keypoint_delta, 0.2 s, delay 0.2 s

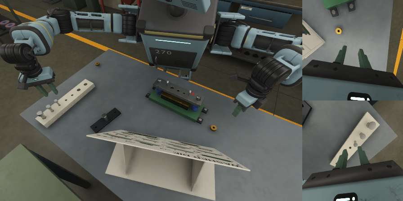R -469 518 452, 0 100 0, -95 0 -30, 32. L 350 519 341, 0 100 0, 87 0 49, 37. Base. Camera 650, -1 79 61, 100 2 0

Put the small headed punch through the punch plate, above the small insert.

R485527502501501497500501502 L500500500500500500500500500 B500500500
